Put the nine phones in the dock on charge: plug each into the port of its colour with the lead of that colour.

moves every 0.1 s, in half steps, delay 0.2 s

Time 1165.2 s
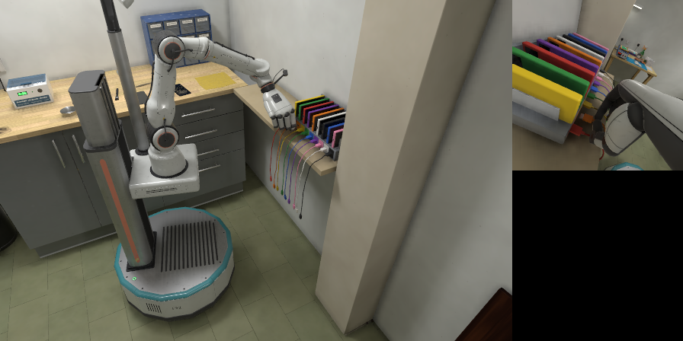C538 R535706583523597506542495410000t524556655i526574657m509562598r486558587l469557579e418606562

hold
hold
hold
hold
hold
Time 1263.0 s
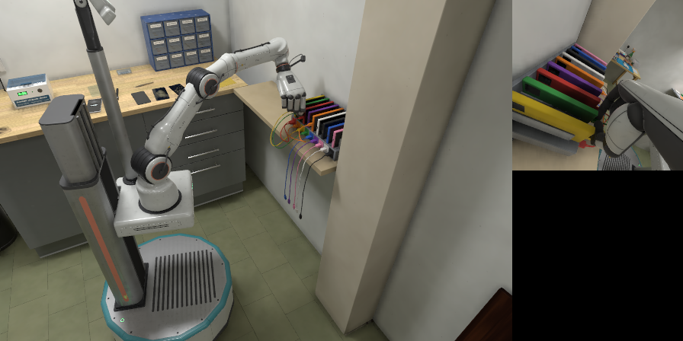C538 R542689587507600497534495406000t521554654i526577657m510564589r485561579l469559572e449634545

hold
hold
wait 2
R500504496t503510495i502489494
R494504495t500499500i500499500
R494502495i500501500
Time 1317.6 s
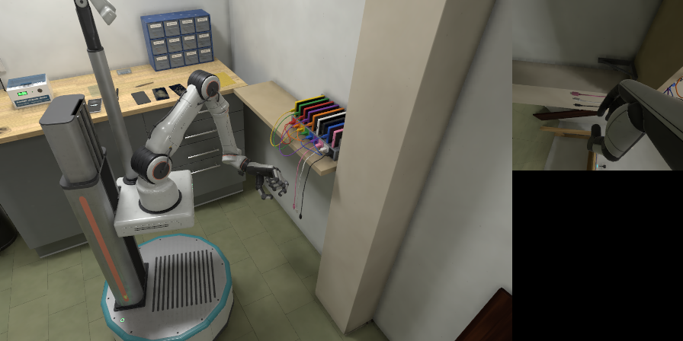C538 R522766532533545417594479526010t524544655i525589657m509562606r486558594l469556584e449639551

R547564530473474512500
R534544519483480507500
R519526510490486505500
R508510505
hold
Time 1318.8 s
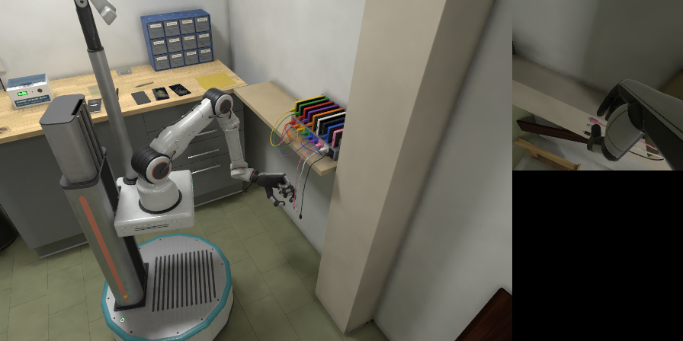C538 R535782541549528417586499550010t524544655i525589657m509562606r486558594l469556584e459660557

R506496498500500502500
R514496495498500504500
R521494490498500504500
R525494486497500506500
R523496482
R516498481
R511498483
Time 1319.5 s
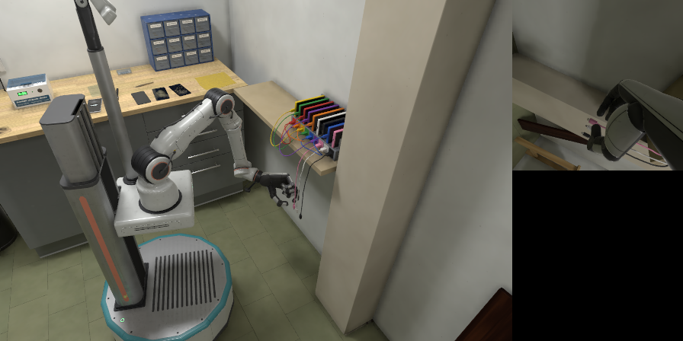C538 R540781539547528416586503550010t524544655i525589657m509562606r486558594l469556584e461659555

R505498486500498500500
hold
R500498496
hold
Rt500504500i500497500
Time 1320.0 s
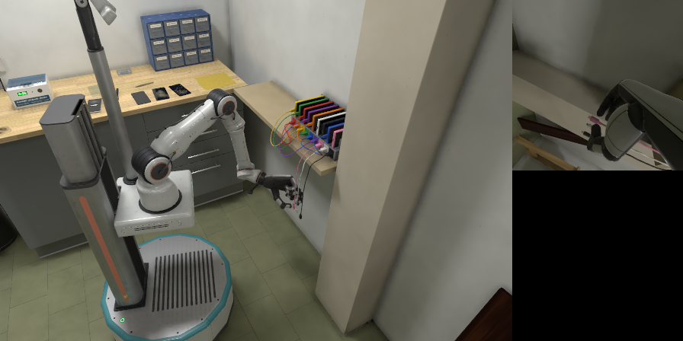C538 R543781536548528417586504551010t524544655i525589657m509562606r486558594l469556584e464658552

Rt501507500i501494500
hold
Ri501494499
Rt500502500i501494500
Ri500495500
Rt499502500i500495500
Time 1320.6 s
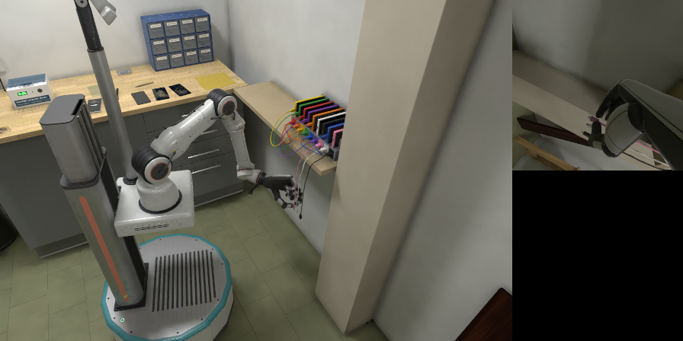C538 R543781536548527417586504551001t525551655i526584657m509561605r486558594l469556584e464658552

Rt499503500i500494500
Rt500499500i500499499
Rt501504497i501495496m500500498r500500498l501500499
Rt502510495i502491494m500500495r500500496l501501496
Rt502513493i502488493r500500496
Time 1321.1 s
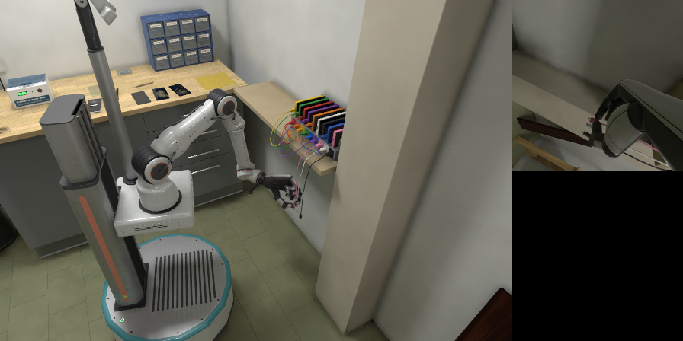C538 R543781536548527417586504551000t524552655i526578658m509561605r486558594l469556584e464658552

Rt502512494m500500495r500500496l501501496
Rt502513494m500500495r500500496l501501497
Rr500500496l501501497
Rm500500496r500501496l500501497
Rm500500496r500501496l500500497
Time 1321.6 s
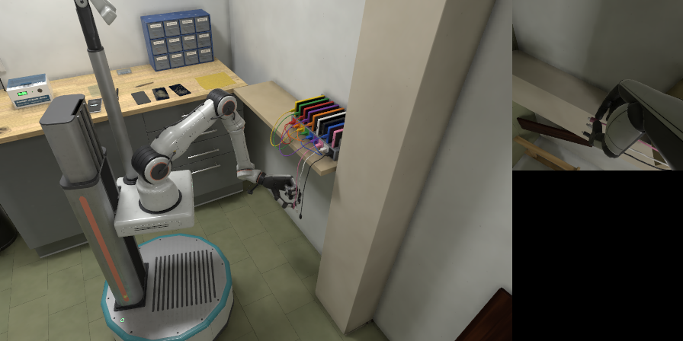C538 R543781536548527417586504551000t524553654i526577656m509562598r486557589l470557579e464658552

Rm500500496r500501496l500500497
R494494497502502500500m500500496r499501496l500501497
R485488493504504500500
R471478486508506497500m500501497r499501497l500501498
R458470481510508495500
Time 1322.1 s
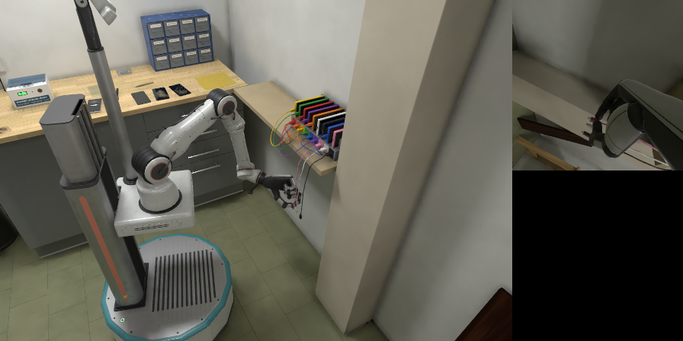C538 R542781535547528416586504550000t524553654i526577656m509562592r486559583l470558574e463658552

R444458474513512493500m500502498r500502498
R435448471517518491500
R433438471523524488500
R436428473529530486500
R442422477535534485500
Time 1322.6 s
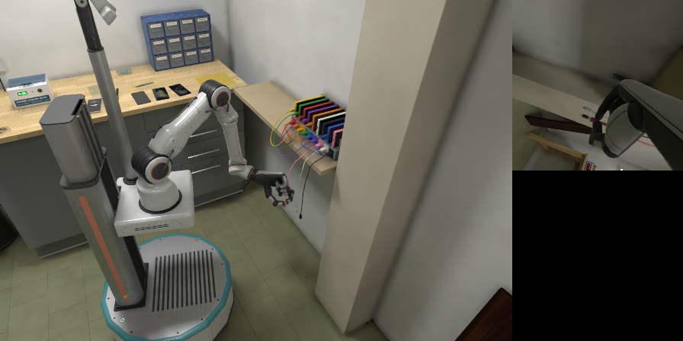C538 R530773530542535416590494543000t524553654i526577656m509564589r486560580l469559572e457647551

R450420480539536483500
R458414481541540481500
R464410483545542480500
R473410484545542480500
R483406483545544480500
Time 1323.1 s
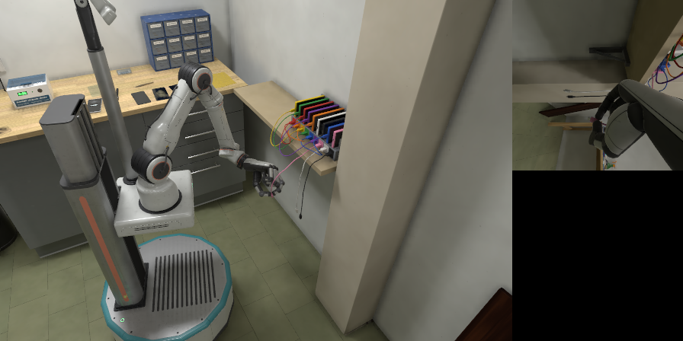C538 R514753524524559423595471508000t524553654i526577656m509564588r486561580l469559572e441625540

R493404485543544482500
R501400482545544480500
R507400481545542480500
R512398481545542480500
R517398483543540480500
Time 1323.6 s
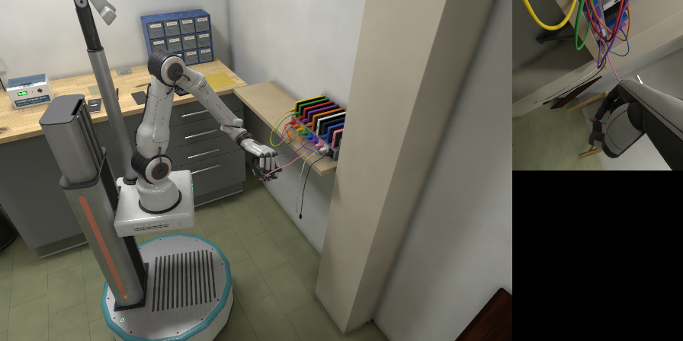C538 R510730521512585448583463459000t524553654i526577656m509564588r486561580l469559572e423608518

R521400484543540480500
R533402487539536483500
R548408492533532485500
R568412496529528486500
R582422501523522490500
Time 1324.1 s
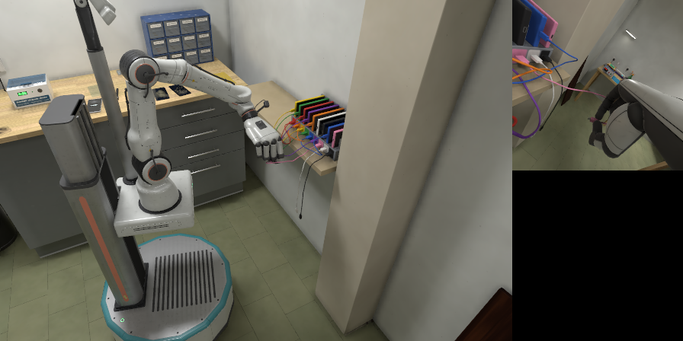C538 R515705519515597482555477420000t524553654i526577656m509564588r486561580l469559572e408604503

R601438508519516492500
R611454513518512495500
R612474515514506499500
R608486515512504499500t503513493i502489495
R593504514510502499500
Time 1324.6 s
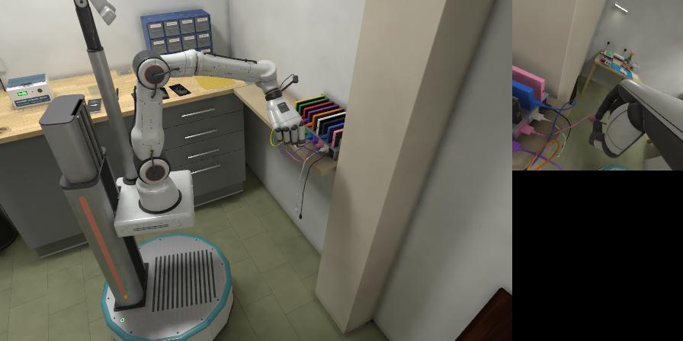C538 R539686522520598501536493407000t524553654i526577656m509564588r486561580l469559572e419606506

R573514514508500499500
R553516512506498500500
R537514507
R520510504
R508506501
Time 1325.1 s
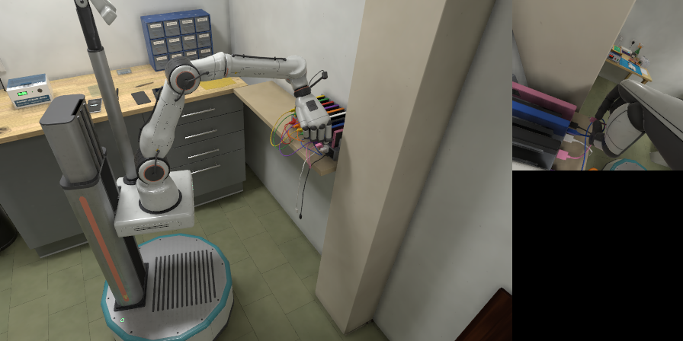C538 R562686527517598509534502406000t524553654i526577656m509564588r486561580l469559572e439613513

hold
hold
hold
hold
hold
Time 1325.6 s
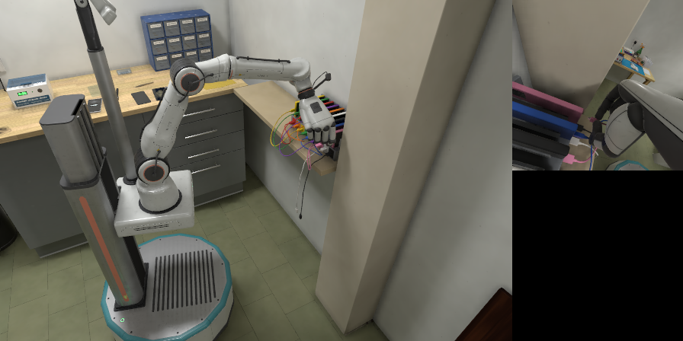C538 R565688528518598509535502406000t524553654i526577656m509564588r486561580l469559572e442615514

hold
R506502503502500498500
R511506507502498498500
R513508509502498498500
R511506507502498496500
R506504503
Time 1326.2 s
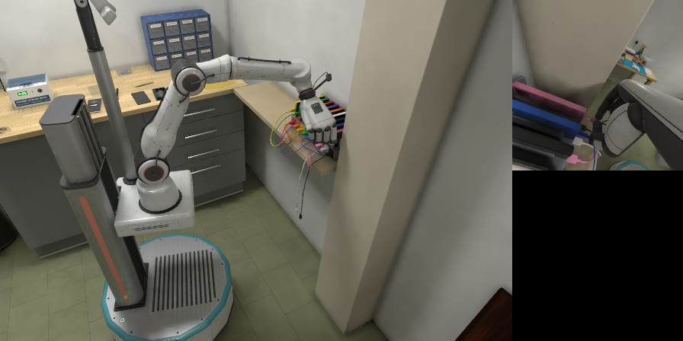C538 R567689529519598510536503407000t524553654i526577656m509564588r486561580l469559572e443615514

hold
hold
hold
hold
hold
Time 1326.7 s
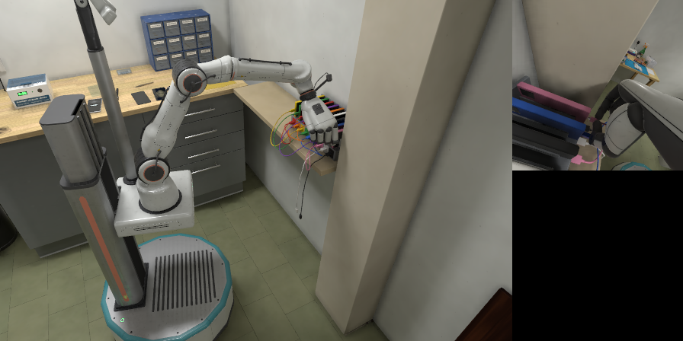C538 R568690530520597511536503407000t524553654i526577656m509564588r486561580l469559572e443616514

hold
R498498498
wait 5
R500498500
R502498500
R502498500
R502498500
hold
hold
hold
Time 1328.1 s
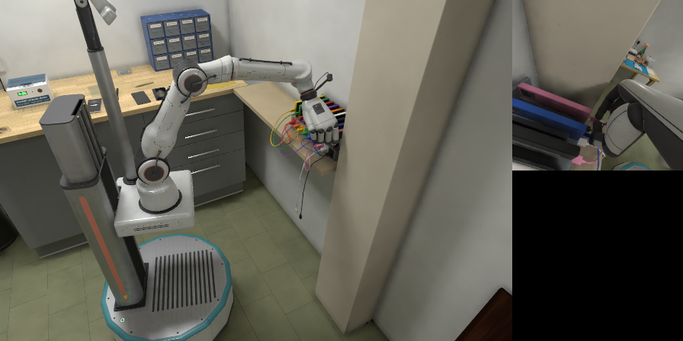C538 R569690530520597511536503407000t524553654i526577656m509564588r486561580l469559572e444616515

hold
hold
R500500500
R502500500
hold
hold
R500500500
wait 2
R502500502t505518490i503484491m500500501
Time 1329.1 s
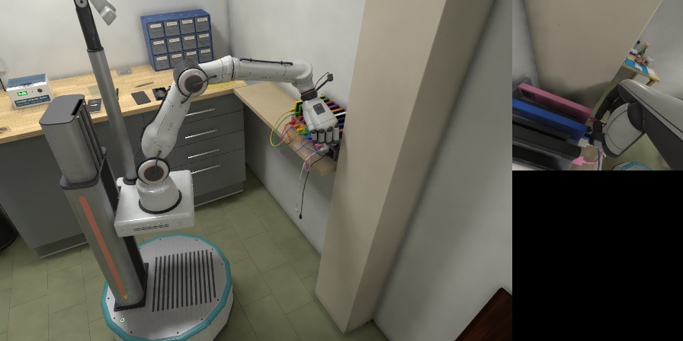C538 R569690530520597511536503407000t524553654i526577657m509564588r486561580l469559572e444616515

R504500504t505520489i503483490
R506500503t505520489i502482489
R506500503498500500500i499481489
R506500503
hold
hold
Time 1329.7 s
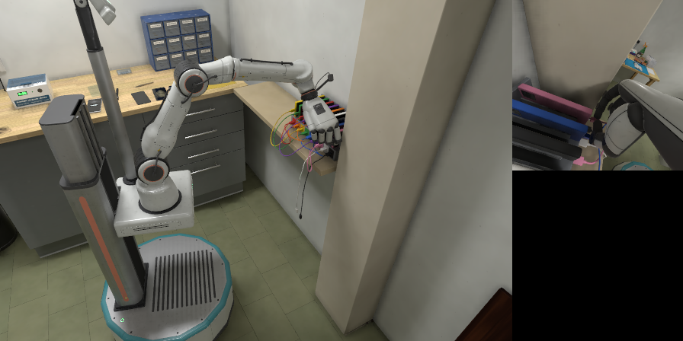C538 R570690530521597511536503407000t524554653i529577657m509564589r486561580l469559572e445617515

Rt507520490i502481489
hold
hold
hold
hold
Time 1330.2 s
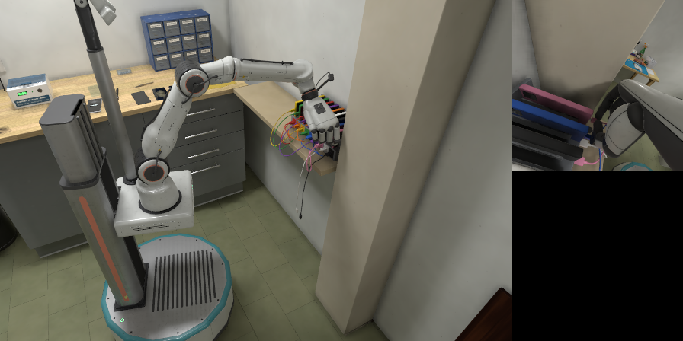C538 R570690530521597510536503407000t523554654i526577657m509564589r486561580l469559572e445617515

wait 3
R502502502
R504502504
R508502505t508520489
R511502507
R513502507
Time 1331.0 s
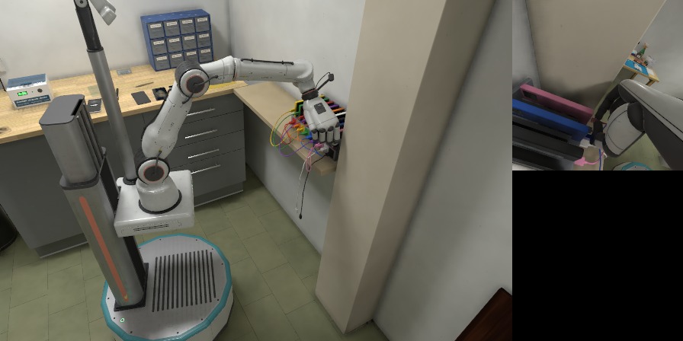C538 R570690531520597510536502407000t523554654i526577657m509564589r486561580l469559572e446617515

hold
hold
hold
hold
hold
